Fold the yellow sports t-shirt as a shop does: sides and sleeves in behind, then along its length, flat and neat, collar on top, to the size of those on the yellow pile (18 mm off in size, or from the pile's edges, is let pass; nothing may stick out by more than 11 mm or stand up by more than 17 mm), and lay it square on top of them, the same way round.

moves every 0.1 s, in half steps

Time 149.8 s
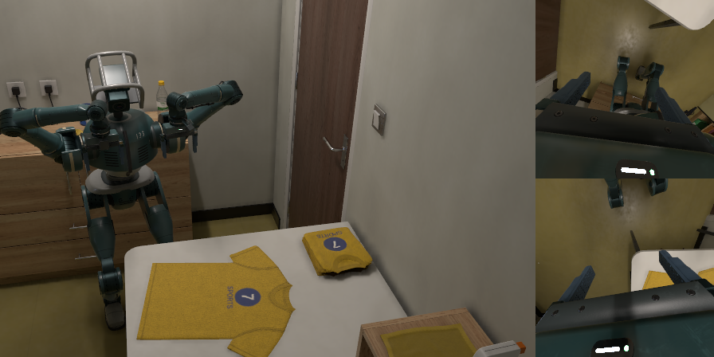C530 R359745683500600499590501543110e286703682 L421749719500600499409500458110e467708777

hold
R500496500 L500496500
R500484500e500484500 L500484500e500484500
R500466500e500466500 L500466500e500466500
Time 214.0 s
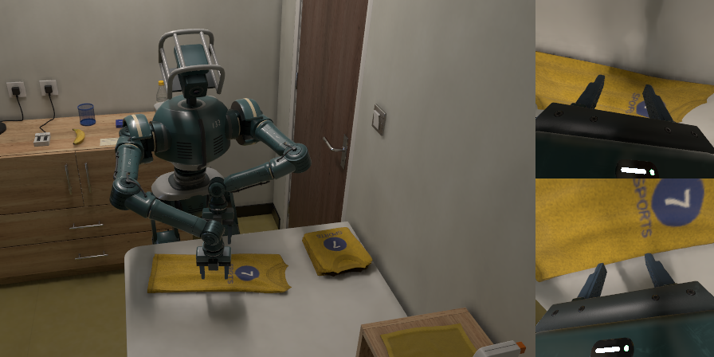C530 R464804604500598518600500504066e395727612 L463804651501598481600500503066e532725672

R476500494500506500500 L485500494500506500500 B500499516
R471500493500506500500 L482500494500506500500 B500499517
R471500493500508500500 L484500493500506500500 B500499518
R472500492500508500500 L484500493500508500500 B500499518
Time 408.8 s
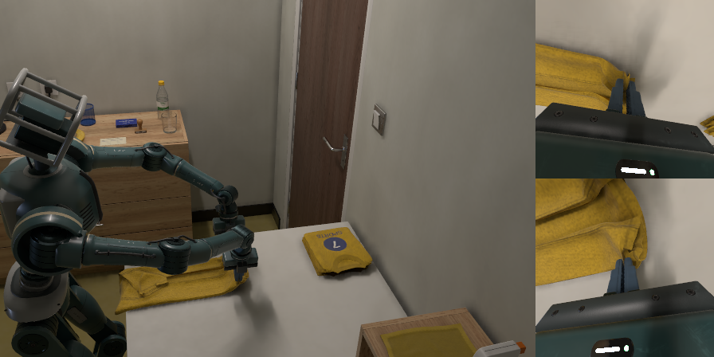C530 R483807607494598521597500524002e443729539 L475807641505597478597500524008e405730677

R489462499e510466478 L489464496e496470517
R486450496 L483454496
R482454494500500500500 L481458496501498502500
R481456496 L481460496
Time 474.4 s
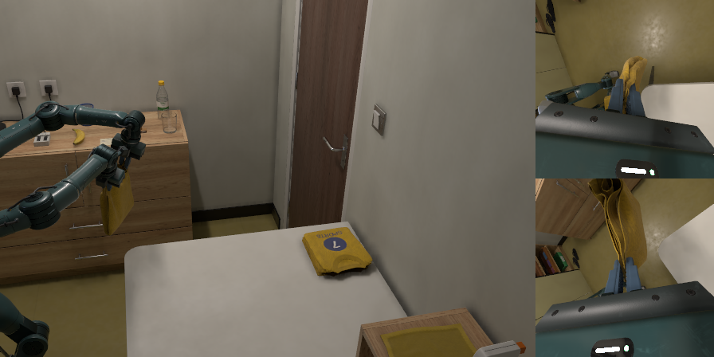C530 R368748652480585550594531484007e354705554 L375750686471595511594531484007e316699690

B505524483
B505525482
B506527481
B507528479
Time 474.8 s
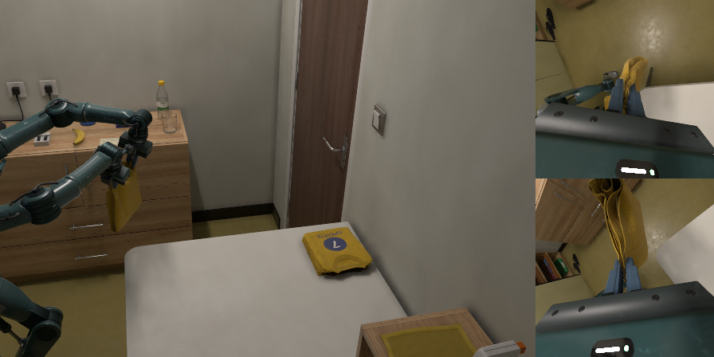C530 R372748656483585551593531479007e352705560 L380749691471595513593531479007e323699698

B507530478
B507531477
B507532476
B507533475
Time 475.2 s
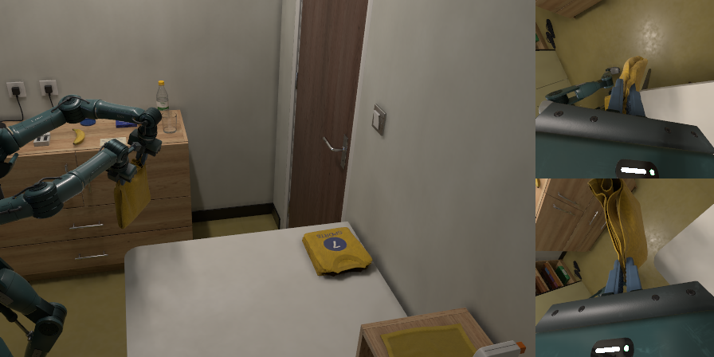C530 R377748661486585552591531474007e352705567 L387750695472595515591531474007e331699707

B508535475
B508536474
B509537473
B509538472
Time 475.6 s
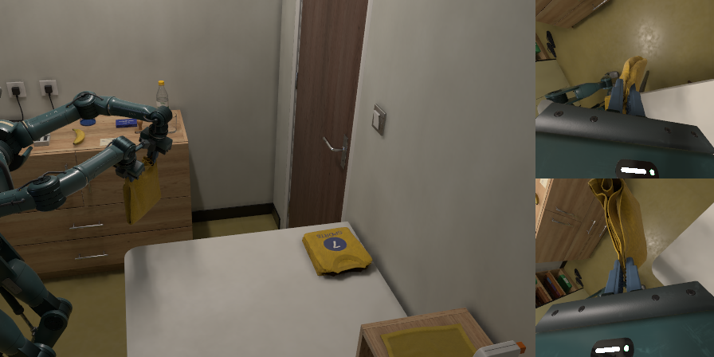C530 R385748668490585553589531466007e351705575 L398750701473595517589531466007e342699717

B509538472
B509539471
B509540470
B509541470
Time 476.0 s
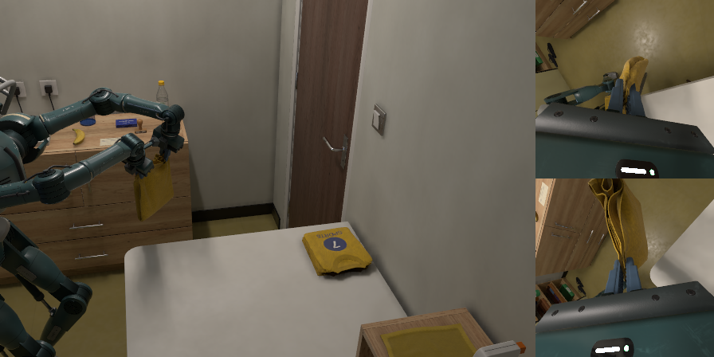C530 R393748674495584553585531458007e351705585 L409749706475595519585531458007e354699726

B509540470
B510541470
B510541470
B510541470
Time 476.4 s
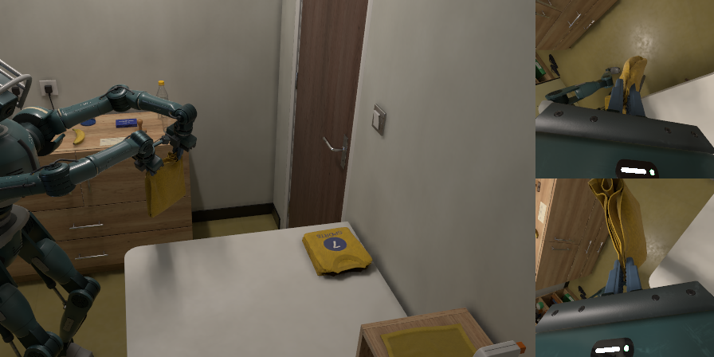C530 R402748680500584553581531451007e353705594 L421750710477595522581531451007e368699735

B509542469
B509541470
B509541470
B510540470
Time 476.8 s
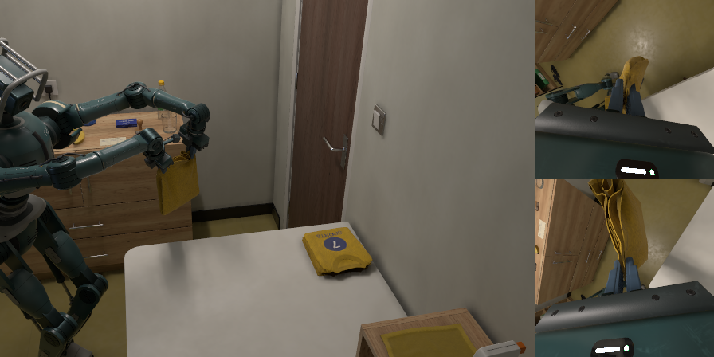C530 R412748685505585553577531444007e355705604 L433750713479595523577531444007e383699743

L500500500 B510541470
B509540470
B509539472
B509538472
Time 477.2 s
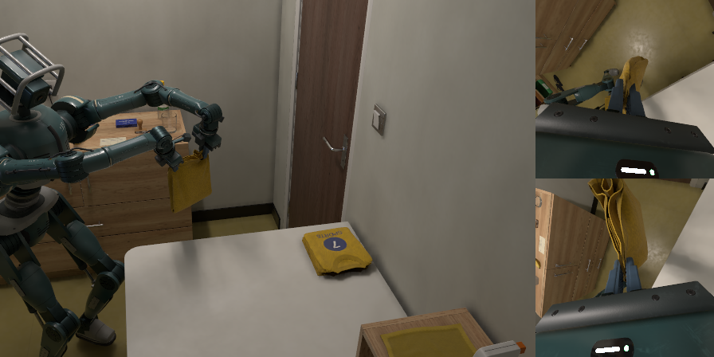C530 R421748688509585553571531437007e357705613 L445750715481595525571531437007e397699749

B509538472
B508537472
B508536474
B508535475
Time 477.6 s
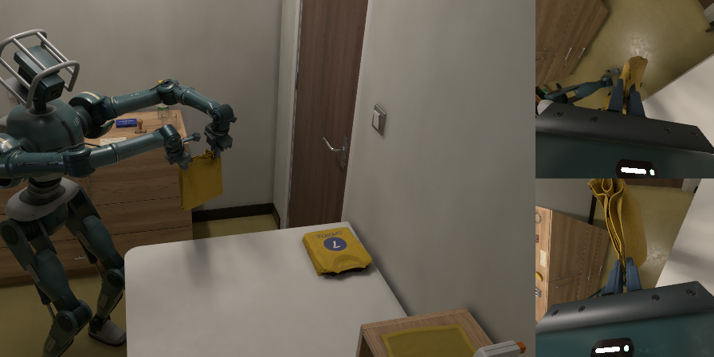C530 R430748691513585552567531432007e361705621 L455750716483595527567531432007e412699753

B508534475
B507532476
B507530478
B507529479
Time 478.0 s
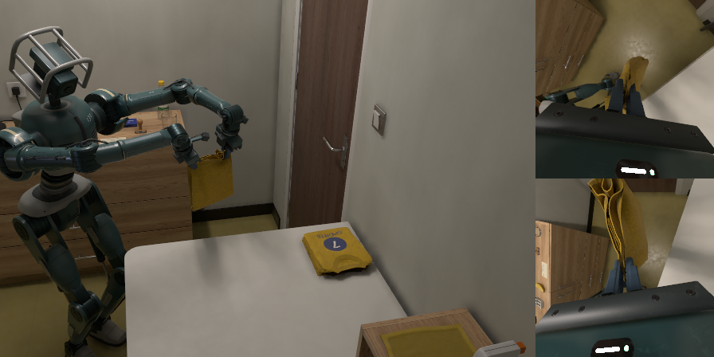C530 R439748693517585551561531427007e364705628 L466750716485595528561531427007e424699756

B506528479
B505526480
B505525482
B505523484
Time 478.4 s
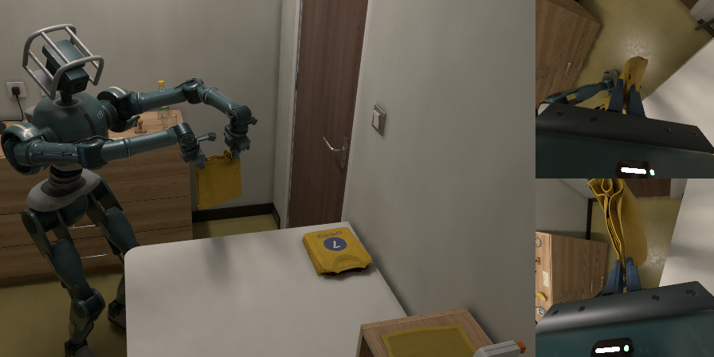C530 R446748694520585550557531424007e367705634 L474750715487595529557531424007e435699758

B505521485
B504519486
B504518487
B504516488
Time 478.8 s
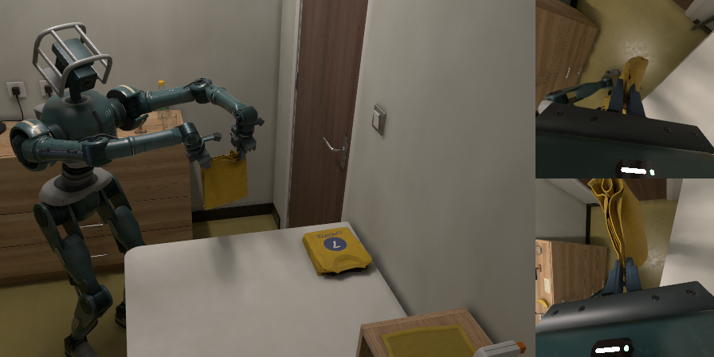C530 R451748694522585549553531421007e370705638 L480750714488595529553531421007e443699759

B503514490
B502511491
B502509493
B502508494
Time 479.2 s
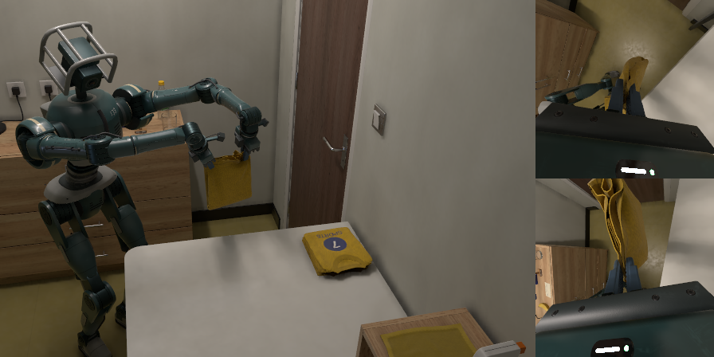C530 R454748695523585548551531420007e371705640 L484750714489595530551531420007e447699759

B501506496
B501503498
B500501499
B501502499
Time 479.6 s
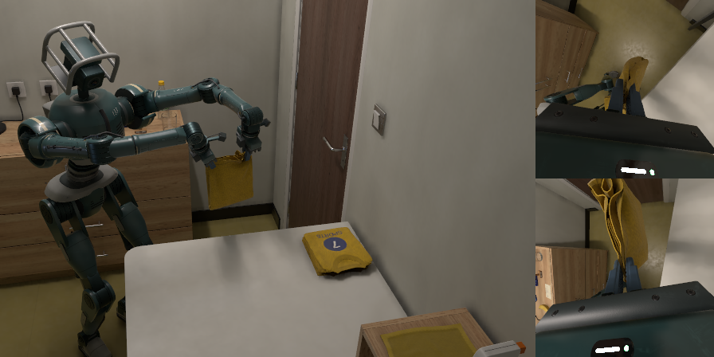C530 R455748695524585548551531420007e372705641 L485750713489595530551531420007e449699759

B502505498
B504508496
B505512494
B507515493
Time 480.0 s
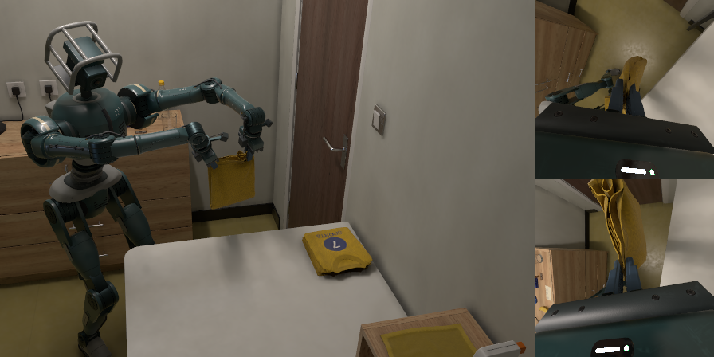C530 R457748695524584548550531419007e374705642 L488750713489595530550531419007e452699760

B508518492
B510521491
B512524489
B513527488
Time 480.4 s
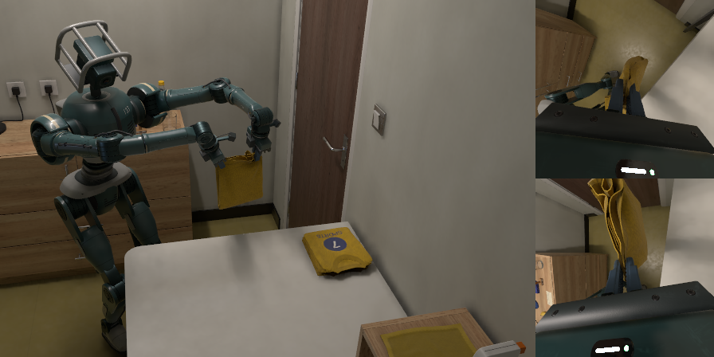C530 R465748696526585547548531418007e380705645 L496750713490595530548531418007e462699761

B514529486
B515532485
B516533485
B516535484
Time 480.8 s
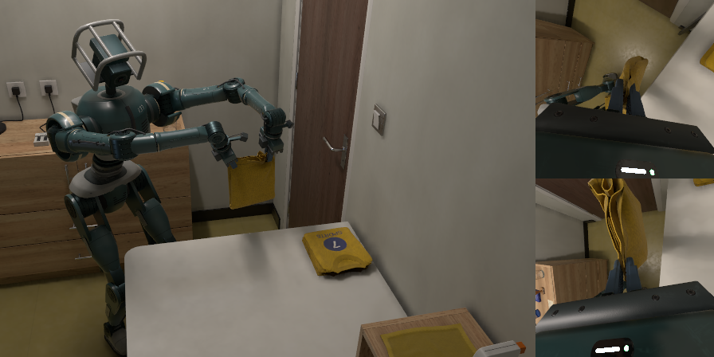C530 R475748696527584546544531416007e390705649 L506749713491595530544531416007e476699761

B517536483
B518538483
B519539482
B519539482
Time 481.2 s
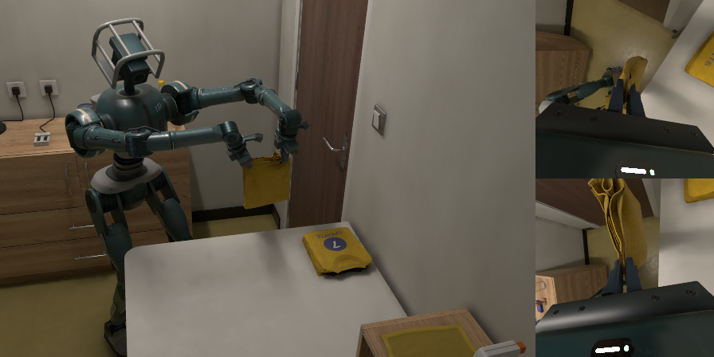C530 R489748697530584545540531414007e402705654 L521749712493595531540531414007e494699762

B519539482
B519539482
B519539482
B519539482
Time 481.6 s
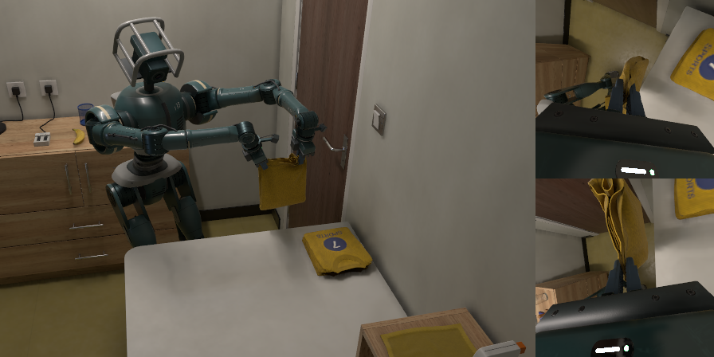C530 R506748696532585543535531412007e414705658 L539750709494595531535531412007e512699761

B518539482
B517537483
B517535484
B517534484
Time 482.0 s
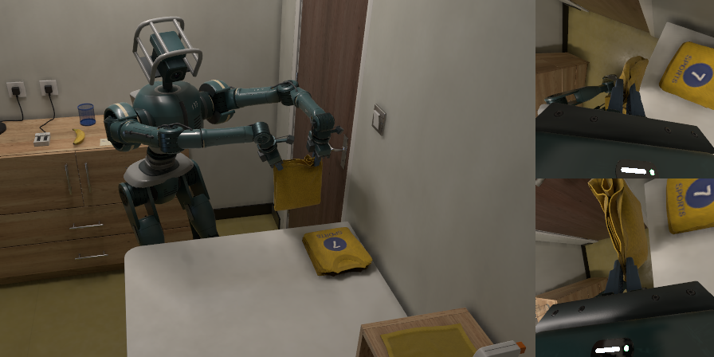C530 R520748695534585541530531410007e427705662 L553749706496595531530531410007e529699759

B515532485
B514530486
B513527488
B512525489
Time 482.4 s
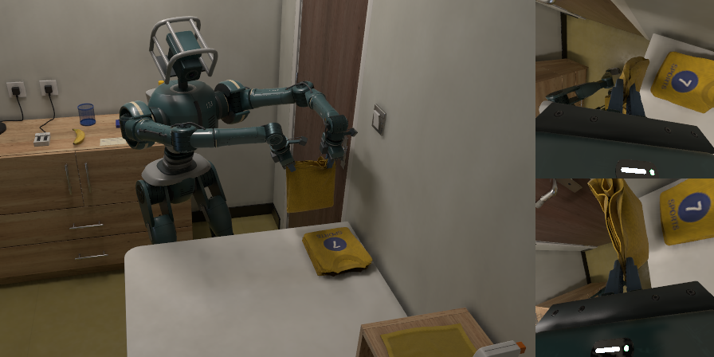C530 R531748693536585539526531409007e437705664 L565750703497595532526531409007e543699757

B510522490
B509519491
B508516492
B506513494
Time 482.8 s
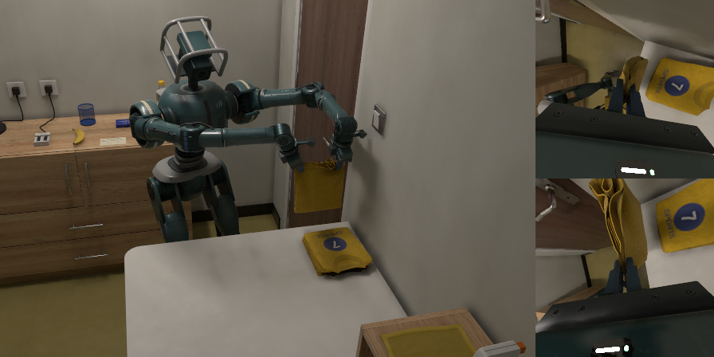C530 R538748692537585538524531408007e443705665 L573750701498595532524531408007e552699755

B504510495
B503507497
hold
hold
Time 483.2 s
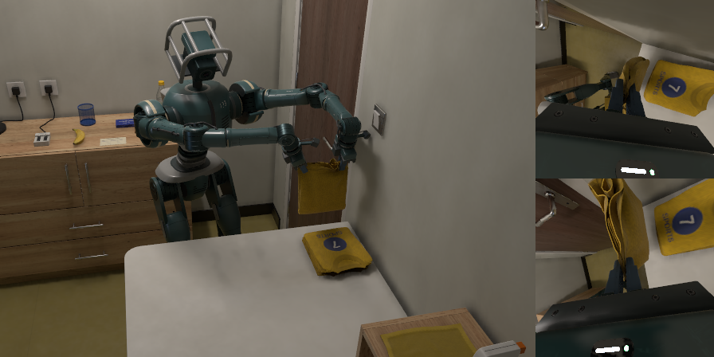C530 R541748692537585538523531408007e446705666 L576750700499595532523531408007e556699755

hold
hold
hold
hold
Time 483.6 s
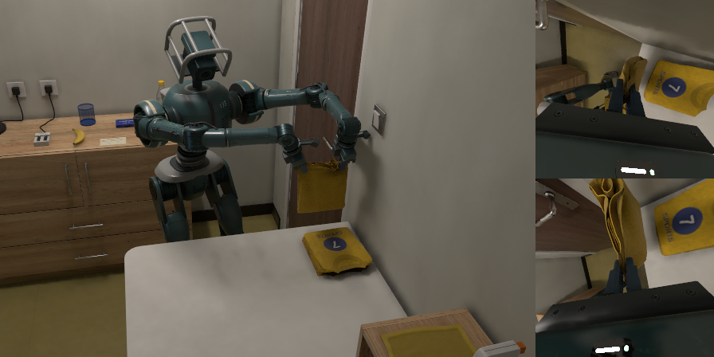C530 R541748692537585538523531408007e446705666 L576750700499595532523531408007e556699755

hold
hold
hold
hold
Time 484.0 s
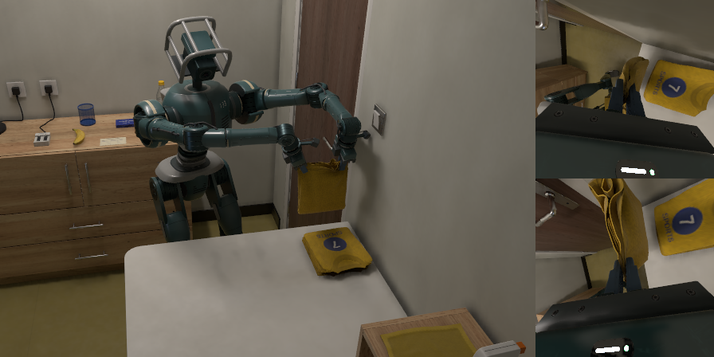C530 R541748692537585538523531408007e446705666 L576750700499595532523531408007e556699755

hold
hold
hold
hold
hold
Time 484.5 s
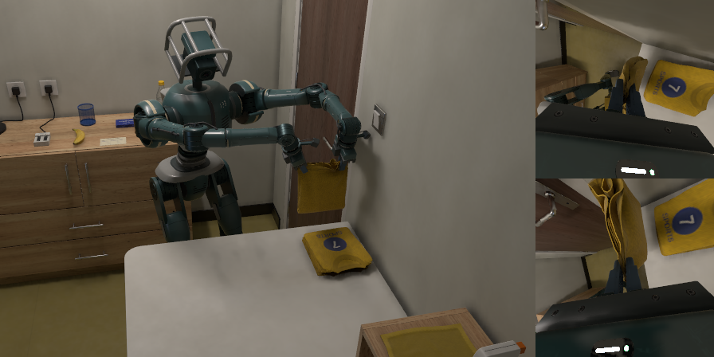C530 R541748692537585538523531408007e446705666 L576750700499595532523531408007e556699755

hold
hold
hold
hold
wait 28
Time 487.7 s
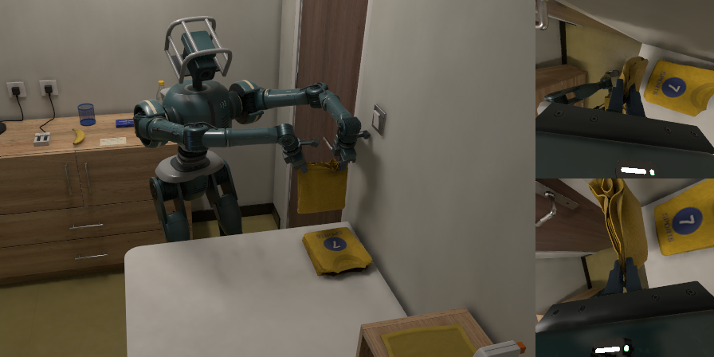C530 R541748692537585538523531408007e446705666 L576750700499595532523531408007e556699755

R497522503503500500500 L497520503503500500500
R495542504504500502500 L494542505506502500500
R495554504505500503500 L495552507506502500500
R495550504506502500500 L494550508506500500500
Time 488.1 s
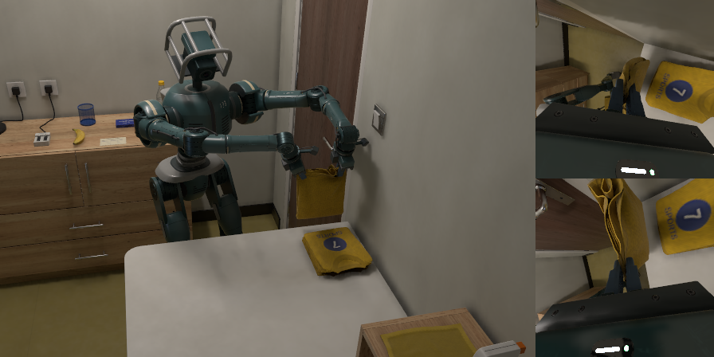C530 R540756692536584541523535409007e445709665 L575758701499594535522534409007e556702755

R494552505506502500500 L494550508504500499500
R495552504504500502500 L492550506507502499500
R495552504504500502500 L494550505
R497546505506500500500 L494546505506500500500
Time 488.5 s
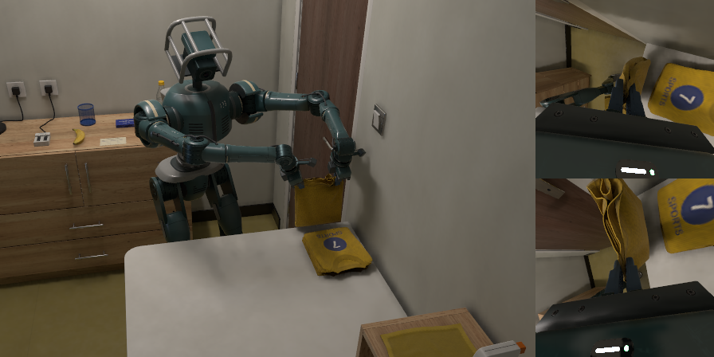C530 R539767693536582544522538410007e445716663 L573769702499592539522538410007e557707754

R497530503 L497530505
R498510501 L498510501
hold
hold
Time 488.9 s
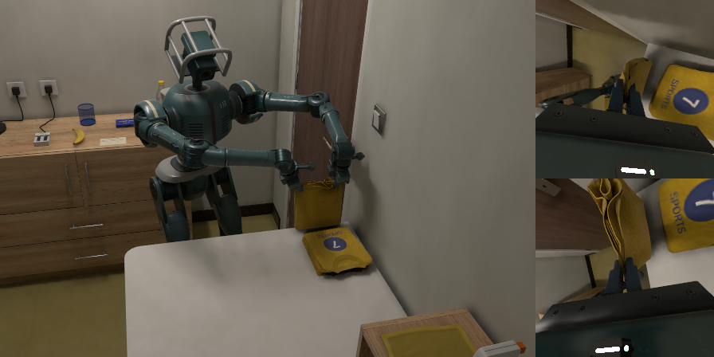C530 R539770694536582545522539411007e445718663 L573771703499592540522539411007e557709753

hold
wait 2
B502501500
B510504500
B521508499
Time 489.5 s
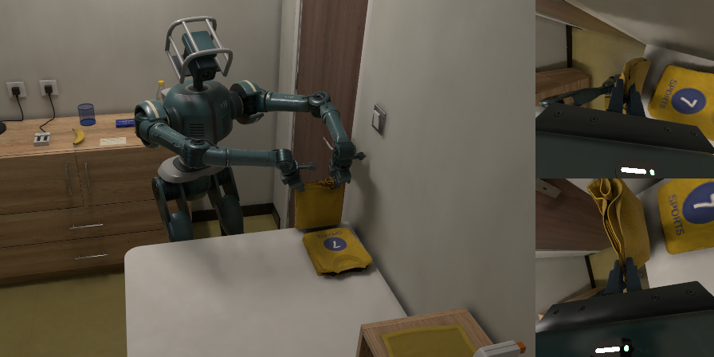C530 R541769693536582544523539411007e446718662 L575771702499592540522539411007e559709753

B527510499
B521508499
B512502500
B514495500
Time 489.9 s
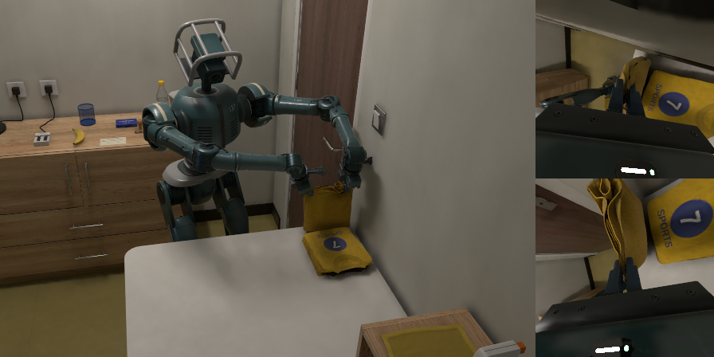C530 R548770687536582545522539411007e453718656 L582771696499592540522539411007e566709747

B526489500
B541485500
B549483501
B551483501
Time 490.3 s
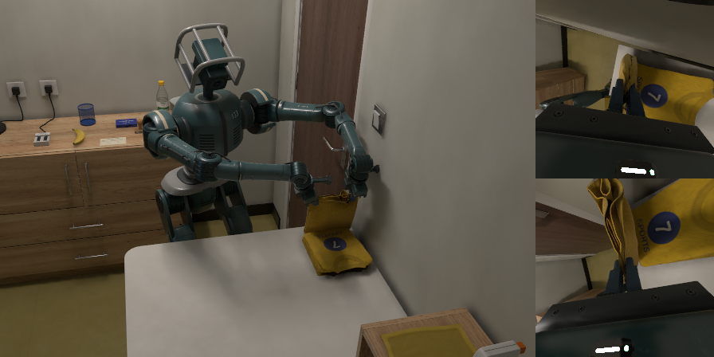C530 R552770669536582545522539411007e457718641 L586771678499592540522539411007e570709731

B546484500
B533489500
B517494500
hold
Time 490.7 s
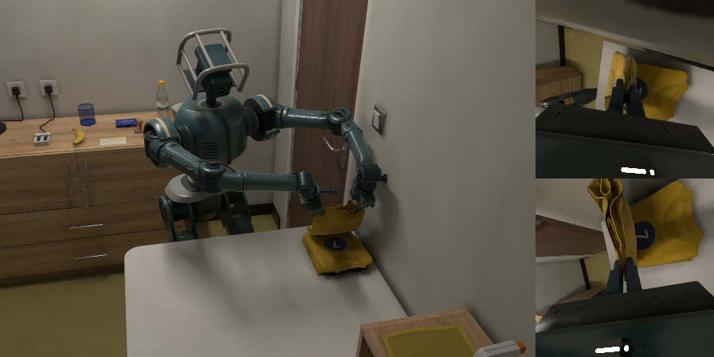C530 R555770656536582545522539411007e461718626 L589771665499592540522539411007e574709716

R498498504 B499500500
B495501500
B490502500
hold
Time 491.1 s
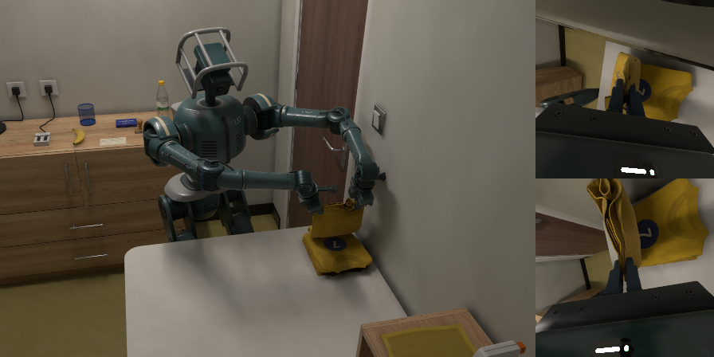C530 R554770659536582545522539411007e460718628 L588771668499592540522539411007e573709718

hold
hold
hold
hold
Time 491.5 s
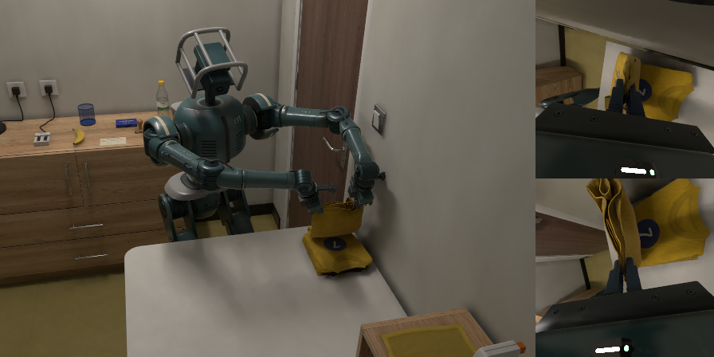C530 R554770659536582545522539411007e460718628 L588771668499592540522539411007e573709719

hold
hold
hold
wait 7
B499500500
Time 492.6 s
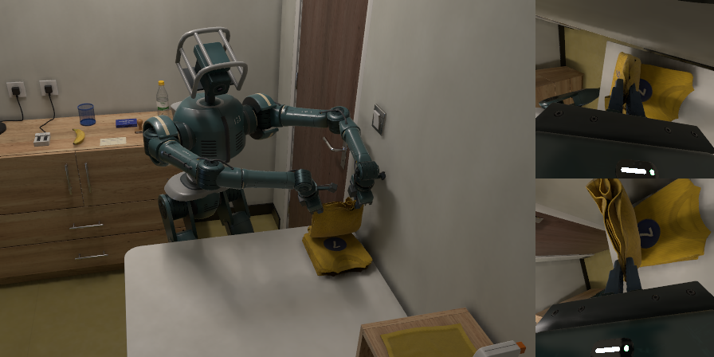C530 R554770659536582545522539411007e460718628 L588771668499592540522539411007e573709719

B497501500
B495502500
B495502500
B500500500
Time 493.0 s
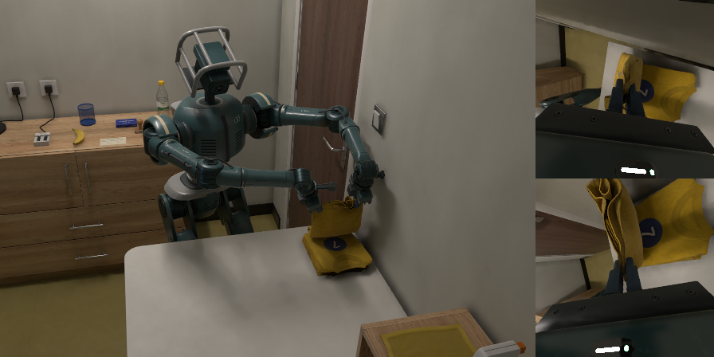C530 R554770661536582545522539411007e459718630 L588771670499592540522539411007e572709721

hold
hold
hold
hold
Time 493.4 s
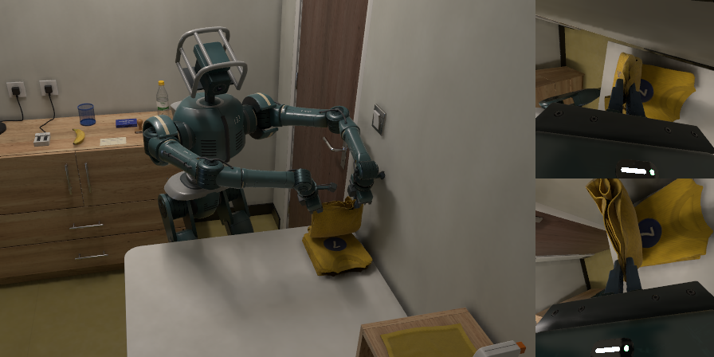C530 R554770660536582545522539411007e460718629 L588771669499592540522539411007e572709720

hold
hold
hold
hold
hold
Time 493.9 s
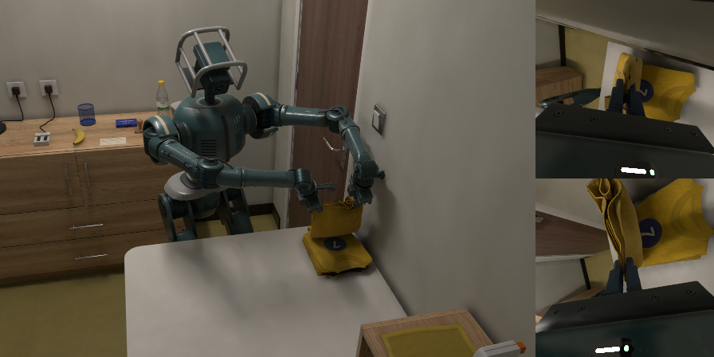C530 R554770660536582545522539411007e460718630 L588771669499592540522539411007e572709720

hold
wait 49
R496498498 L496500498
R492496496 L492498496
R489496493 L489498493499500498500
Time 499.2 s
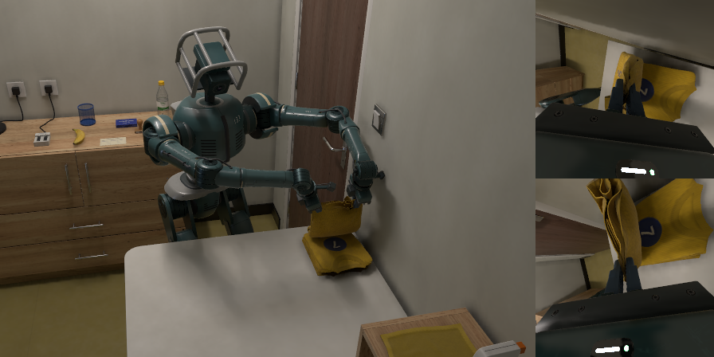C530 R553769660536582545522539411007e459718629 L587771669499592540522539411007e572709720

R491496492497500500500 L490498495
R492496494 L490498495497500500500
R492496496 L490498495
R493496495
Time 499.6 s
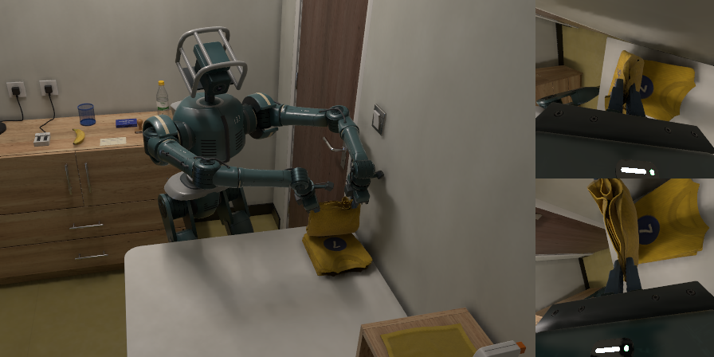C530 R551769659536582544523538410007e457717627 L585771668499592538523537410007e572708720

R497498497
hold
hold
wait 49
R499502490497502500500 L499502490499502498500
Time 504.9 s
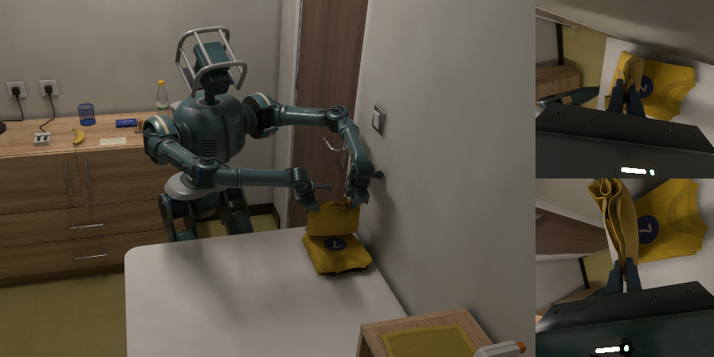C530 R551769658536583544523538410007e457717627 L585771668499592538523537410007e572708720

R502504480494502500500 L500506482496502498500
R502508475494500500500 L501510476493500498500
R502512475494500500500 L502512477493500498500
R502514475493500498500 L503514479493500498500
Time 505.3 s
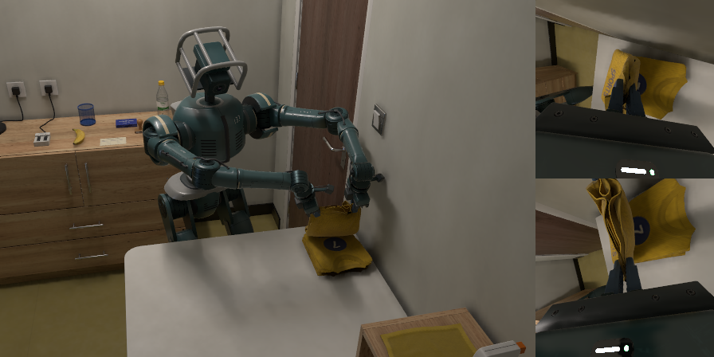C530 R551771653537584540522533408007e457717627 L585773663501594534523533408007e571709717

R503514476493500498500 L503516479
R503516476494502500500 L505518478494502500500
R505520478494502500500 L503520479493502498500
R504522481493500498500 L506522482493500498500
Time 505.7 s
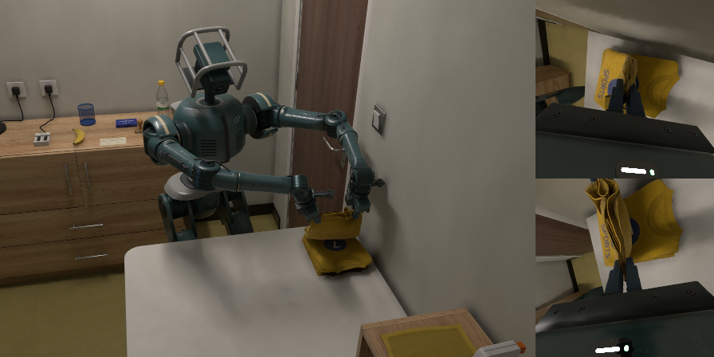C530 R552774648538585536522529407007e457718627 L586777658502595530523529407007e570711715

R504524481493500498500 L506522482495500497500
R505526478 L504526481495500497500
R506530479496500498500 L504530481493500498500
R504536481493500498500 L506534482
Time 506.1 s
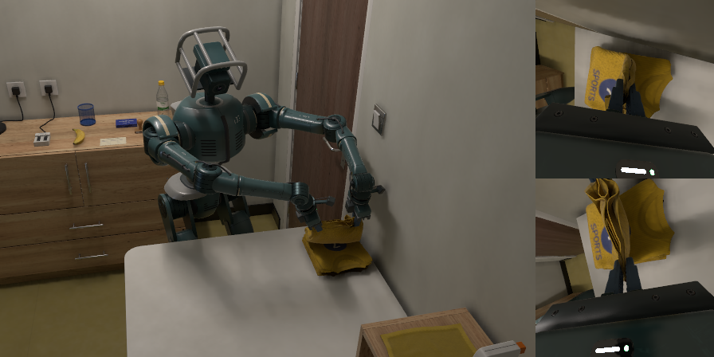C530 R553780644539586533523525406007e458722628 L587782654503597526523525406007e569714712

R506540482493502498500 L507534484494502500500
R506542482493502498500 L506538482493502498500
R504542483494500500500 L507536484493500498500
R504526489 L504524492
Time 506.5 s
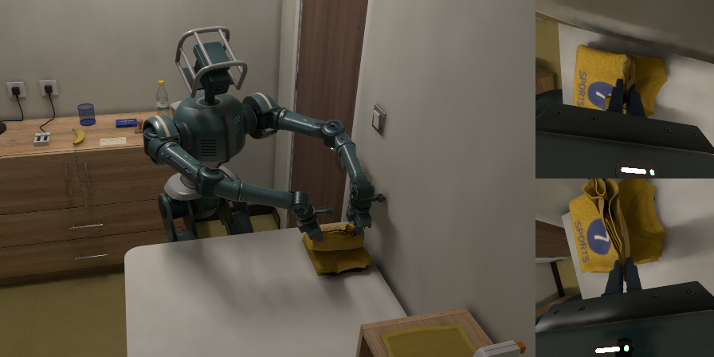C530 R554789640539587529523521405007e459726629 L588790651504597522523521405007e568719710

hold
L500500500
hold
hold
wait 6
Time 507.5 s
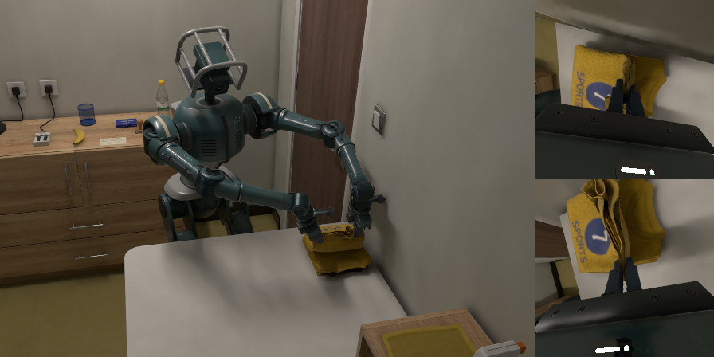C530 R555789640539587529523521405007e459727630 L588790651504597522523521405007e568719710

hold
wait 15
R497476515503500500500 L496478514506500500500
R495452531508500501500 L493458529510500502500
R493444538513500502500 L494448536511500504500
